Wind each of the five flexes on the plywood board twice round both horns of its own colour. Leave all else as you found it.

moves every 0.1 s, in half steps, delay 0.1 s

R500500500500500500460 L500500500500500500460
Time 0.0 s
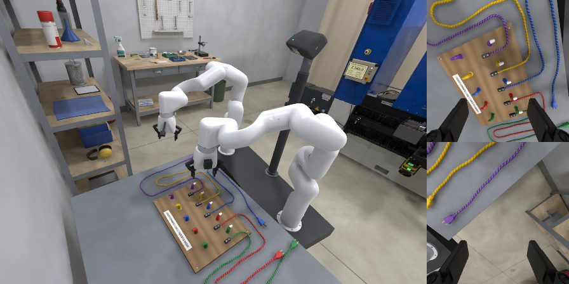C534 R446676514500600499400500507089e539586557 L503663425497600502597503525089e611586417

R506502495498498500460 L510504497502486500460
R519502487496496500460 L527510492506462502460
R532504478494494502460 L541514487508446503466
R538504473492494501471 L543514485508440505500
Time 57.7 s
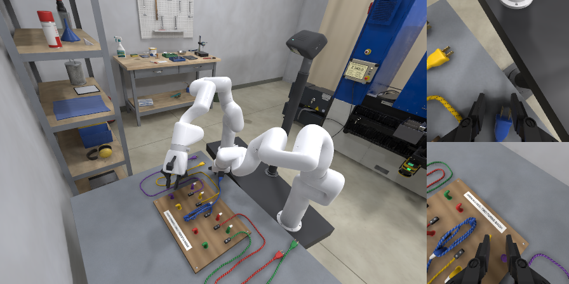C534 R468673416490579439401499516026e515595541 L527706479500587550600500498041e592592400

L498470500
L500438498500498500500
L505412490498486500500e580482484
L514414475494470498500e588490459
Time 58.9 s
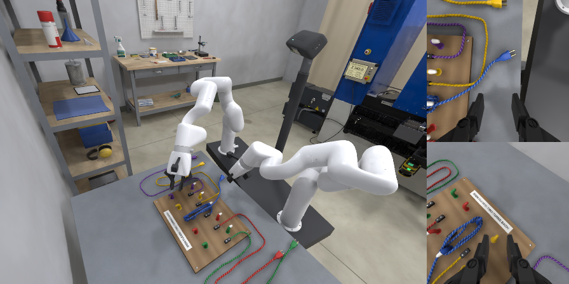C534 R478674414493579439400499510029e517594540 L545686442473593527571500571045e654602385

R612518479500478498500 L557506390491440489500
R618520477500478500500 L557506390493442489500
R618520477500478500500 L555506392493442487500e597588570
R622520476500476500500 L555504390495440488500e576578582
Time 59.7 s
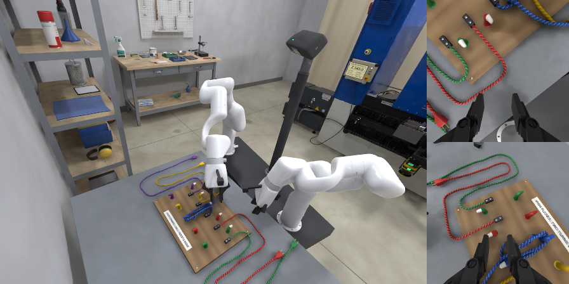C534 R526682405513579440402499478029e521595534 L568688399477597499496500600045e687631418

R618518477500476500500 L557502392501440488500
R618518477500478500500 L557504394501440488500e464456577
R616518477500478500500 L557502392501440488500e451438558
R610518479500480498500 L557504396503442488500
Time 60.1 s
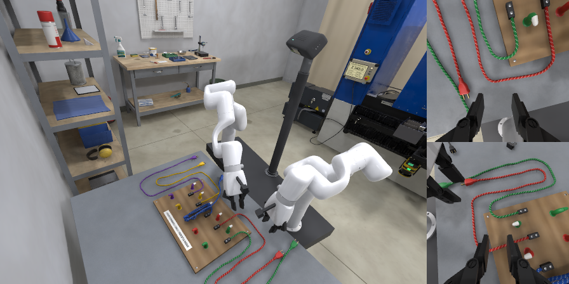C534 R550686401523579443407500462029e524598526 L579688377486599494456499590045e680623434

R592514483498482500500 L549502410503450492500
R577512488498484500500 L540504425502458494500
R545506492 L526502454500474496500
hold
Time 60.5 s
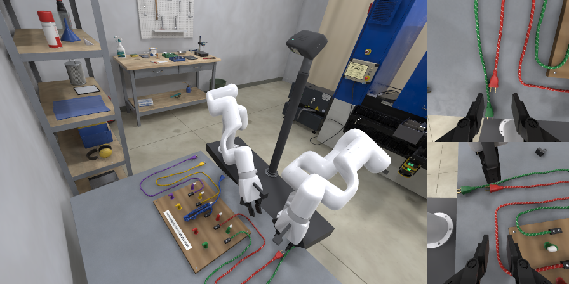C534 R566689398529579446412500453029e527601520 L587689362492599494432499573045e670611437

R500500500500500500500 L502500498498498498500
hold
hold
L500542504502502498494
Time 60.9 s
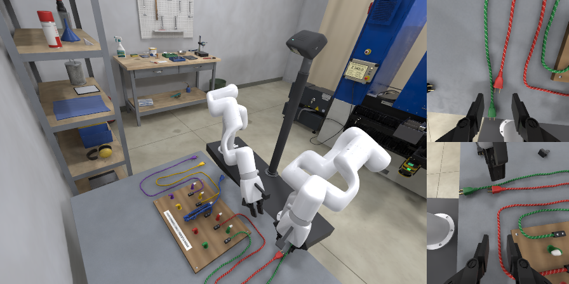C534 R566689398529579446412499453029e527601520 L587689362493600493432500573045e670610437

R500500500 L499582508504506494500
L501592510
L500564504
L495538508
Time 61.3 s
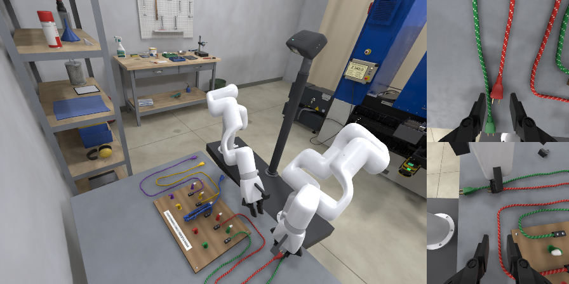C534 R566689398529579446412499453029e527601520 L587704363496600496433500575039e662602432

L491520511
L491512509
L498514506e497496490
hold
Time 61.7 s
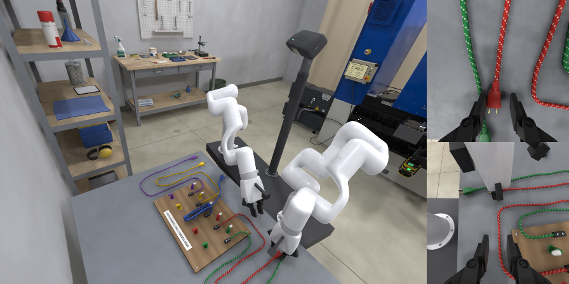C534 R566689398529579446412499453029e527601520 L586707365496600495433501575040e660600430

hold
L500506502502500500460
hold
hold
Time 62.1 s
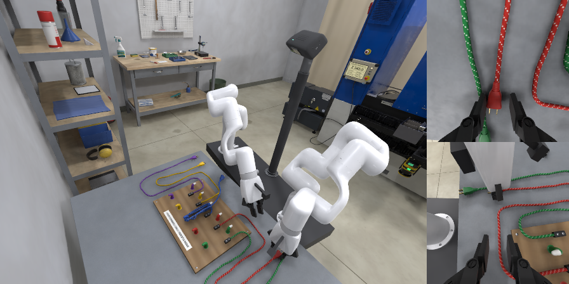C534 R566689398529579446412499453029e527601520 L586707364496600495433501574027e660600430

hold
hold
hold
L500490504502500502500
L500458504500498504500
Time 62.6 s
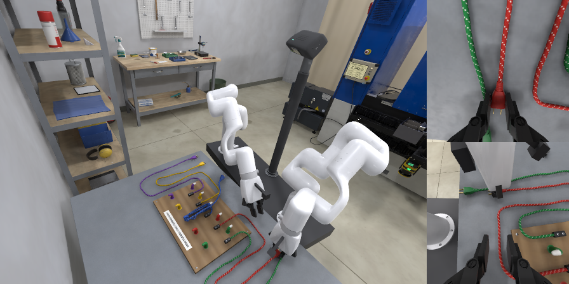C534 R566689398529579446412500453029e527601520 L586707364496600495433501575023e661601430

L503424492495496508500
L506402476491494509500
R505506488500500500495 L511396463489492511500
R517520467 L516396451489492513500
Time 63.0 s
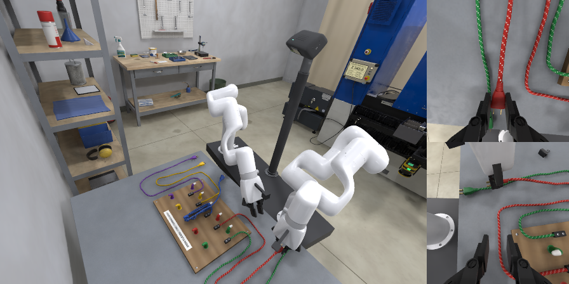C534 R566689398529579446412499453029e527602519 L587692362491599490431501573023e671613440

R526530452 L521400441489492513500e515526515
R526528450 L521402434487492513500e510514505
R517520457 L521412437487492511500
R515518465 L521424441489492511500
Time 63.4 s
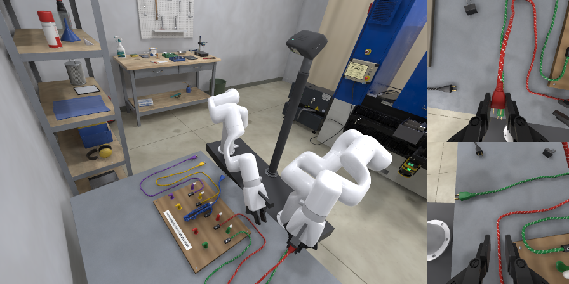C534 R571694389529579446412500453024e530609510 L590672350482596481427500568023e673616442

R512514477500498500500 L515446459491494507500
L508474479
L500494496
hold
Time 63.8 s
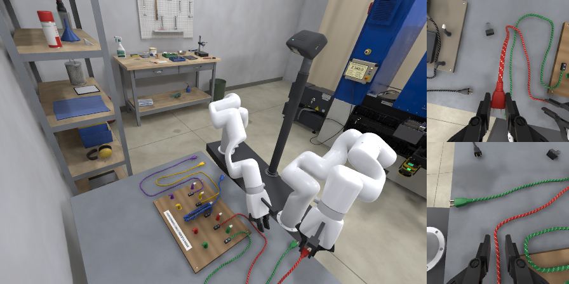C534 R572696385529579446412500452024e531611508 L593663343479595476425500566023e672615442

hold
R502530502
R506556502 L500500500
R505568506
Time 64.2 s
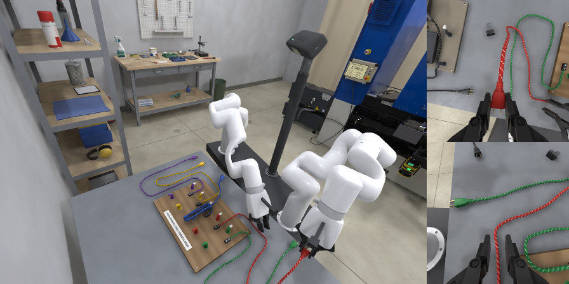C534 R573699385529579446412500452024e531613506 L593663343479595475425501566023e672615442

R502542500
R500518498
R502510500
R500500498500500500490
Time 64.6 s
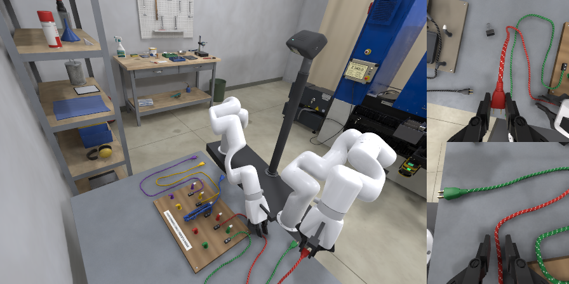C534 R573706386529579446412500452024e531616504 L593663343479595476425501566023e672615442

R500506500500500500490
R498500498500500500490
R502502500500500500493
R500500500500500500493
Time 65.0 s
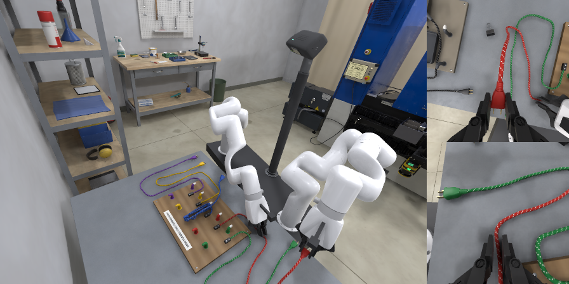C534 R573707385530579446413500452011e531616504 L593663343479595475425501566023e672615442

R500500500500500500494
hold
hold
R500498500 L500498500
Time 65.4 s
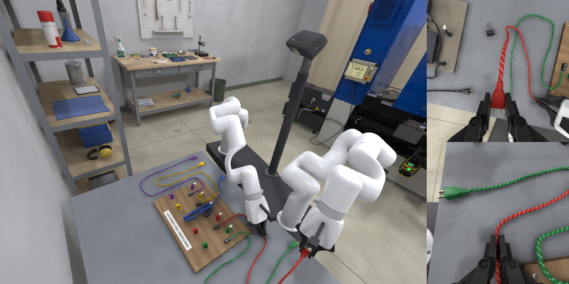C534 R573707385530579446412500452006e531616504 L593663343479595475425501566023e672615442

R497482508 L494484505
R494462520 L487466511500502500500
R491434531 L479450514498506502500
R492424544 L477444516498508502500
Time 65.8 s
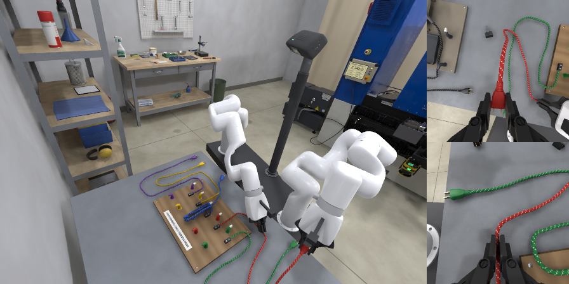C534 R572700389529579446412500452006e530611509 L591657345478594475426501567023e672615441

R488416555500502500500 L474436518498510502500
R485420567 L474434520498510504500
R483442583 L474434520498512504500
R480466597502502500500 L472434520498512504500
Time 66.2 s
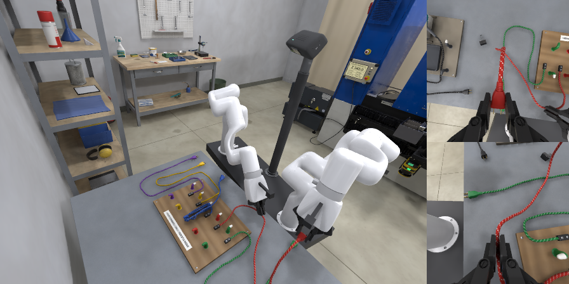C534 R569684402529578445412499453006e529598524 L586644349474593475431501573023e673615438

R475492606502502498500 L472434518498512502500
R473502606500502498500 L472434520498510504500e498486474
R468512604502504500500 L472434518498510504500
R466514602502504500500 L474436518498510504500
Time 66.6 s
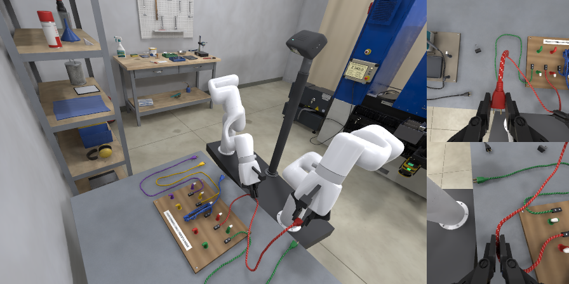C534 R564683423527578444410499456006e528590542 L580630353470592475437500578023e673612434

R456526595502506500500 L472436520498512502500
R445538584502510498500 L474436520498512504500
R438550573502512498500 L472434520498512504500
R431554563500516498500 L474432518498510504500
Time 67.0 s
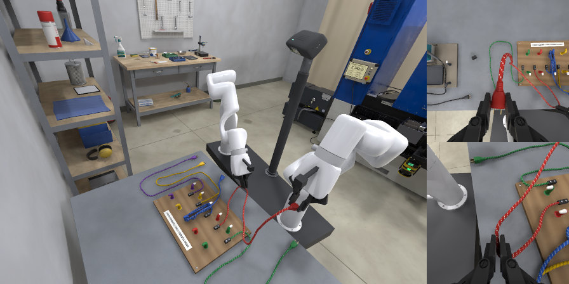C534 R553690441524579443408500462006e523589554 L575617357466591476444501583023e670609430

R418544548500520500500 L472434520500510502500
R403526536500526500500 L472434518500510504500
R394508524502528500500 L472434520498512504500
R395500514502528500500 L474438518498512504500
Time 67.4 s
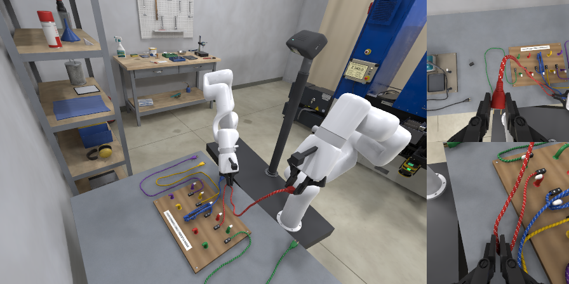C534 R534696449514578439403500477006e520589559 L569603361463590478450500587023e666604426

R405494504502524500500 L476440518498510504500
R420492502502520500500 L479446514500508504500
R450496502502514500500 L483466511500506502500
R476500502 L494486504
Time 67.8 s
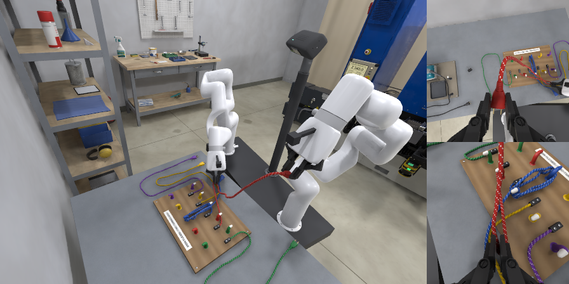C534 R519694448507578438401500490006e520589562 L565593364460589480456500590023e662600423

hold
hold
hold
hold
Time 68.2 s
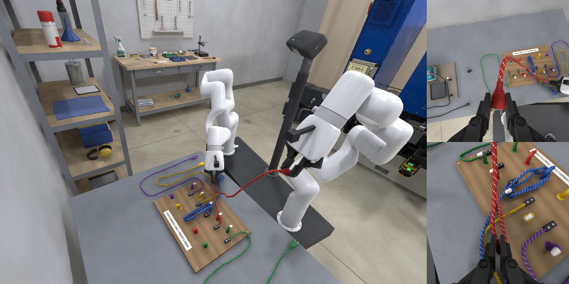C534 R518694448506578438400500491006e520589562 L565593364459589480456500590023e661600423

hold
hold
L500498502
hold
hold
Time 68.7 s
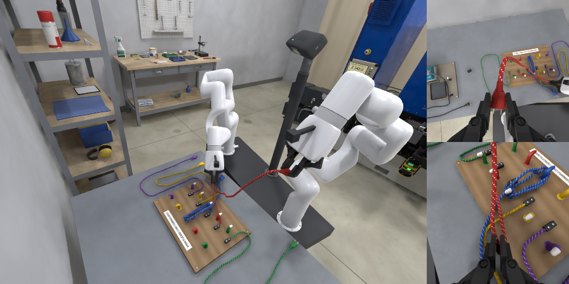C534 R518694448506578438400500491006e520589562 L565593364459589480456500590023e662600423

L500500500
hold
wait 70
R483478491502504500500 L501488490498498504500
R466452473502506500500 L502474480498494506500
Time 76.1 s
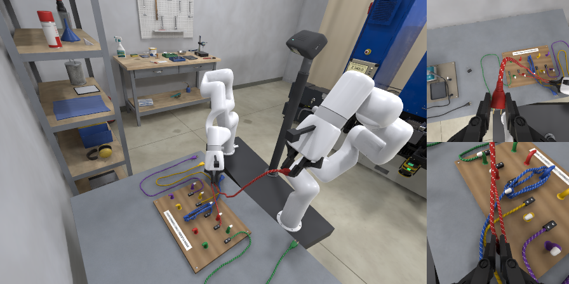C534 R518694448506578438400500491006e521589562 L565593364459589480456500590023e661600423

R450434454502508500500 L503460466495490510500
R443430441502510500500 L499456460493490511500e489492491
R433436430502510500500 L501454458493490511500
R432446426500510500500 L501458460495490510500
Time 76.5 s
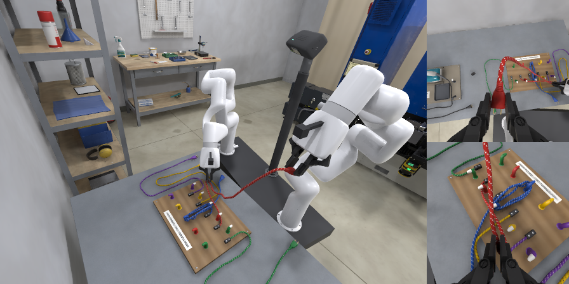C534 R507681439502579438400500497006e525588560 L565585357455585474450500587023e659598422

R434464428500508500500 L499470468496492506500
R439478431498508502500 L498478474496494504500
R444490425498506502500 L498482476496494504500
R443498413498506502500 L500482474498494506500
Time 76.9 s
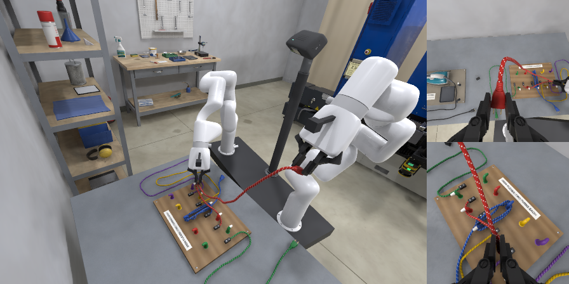C534 R495675424499579439400501502006e521590549 L565579350453583469446500584023e656596421

R448506401 L500484474498494506500
R460514394 L502486474498496506500
R472522395500500502500 L500492480498496504500
R480534396500498502500 L499500484498496504500
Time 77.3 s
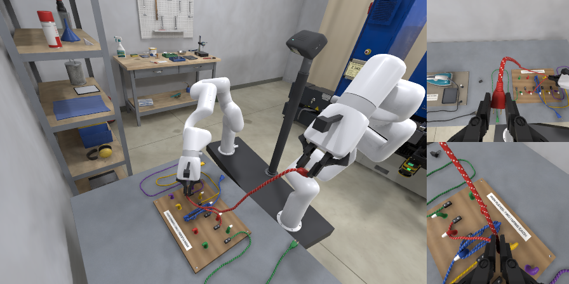C534 R485676404498579439400501504006e511600533 L565576345451581466443500582023e655595420

R488552405 L493514489498498502500
R490566421 L488526497498502502500
R491572441498500502500 L486532499498504504500
R491576459 L486532501498504504500
